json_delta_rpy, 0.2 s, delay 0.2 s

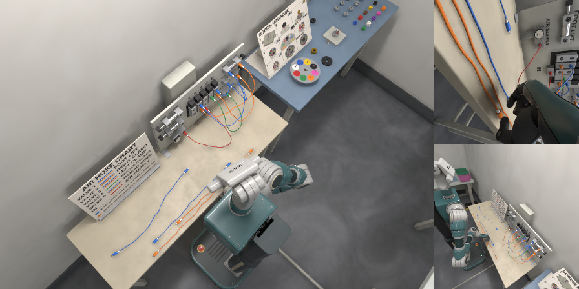R 219 -209 26, -1 -64 -77, 100 -3 1, 9, tips 18 30 106, 17 65 108, 6 43 74, -9 40 66, -21 39 60. Base. Camera -30 269 1702, 23 -31 -92, -73 -68 4

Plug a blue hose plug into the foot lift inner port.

{"arm": {"position": {"x": 0.2, "y": 0.6, "z": 0.5}}}
